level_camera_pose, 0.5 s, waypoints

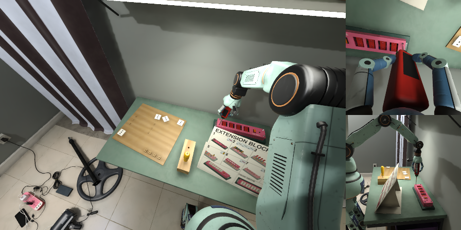R 331 602 480, 1 100 4, -78 -2 63, 41, tips 0 -26 145, 26 15 145, -25 15 145. Base. Camera 803, 0 79 61, 100 0 0
R583651370501600504422498563041t500500500i500500500m500500500 B500500500

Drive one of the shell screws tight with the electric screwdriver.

R583651370501600504422498563026t500521491i462482476m537483476
